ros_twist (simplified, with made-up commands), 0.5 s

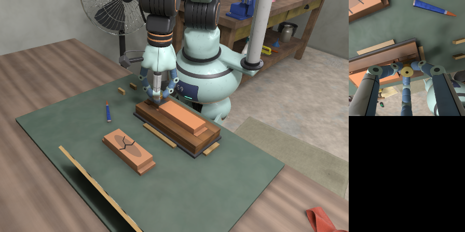R 376 162 77, 0 0 -100, -78 -63 -1, 22, tips 0 -18 145, 17 9 145, -18 9 146. Base. Camera 821 562 468, -63 -48 -61, -65 76 7

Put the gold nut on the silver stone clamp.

twist: {linear: {x: 0.000, y: 0.000, z: 0.000}, angular: {x: 0.00, y: 0.00, z: 0.19}}
gripper: {position: 0.029}
thumb: {thumb_x: 0.000, thumb_y: -0.024, thumb_z: 0.008}
index: {index_x: 0.023, index_y: 0.016, index_z: 0.008}
middle: {middle_x: -0.024, middle_y: 0.016, middle_z: 0.009}
cmd_vel: {linear: {x: 0.000, y: 0.000}, angular: {z: 0.000}}
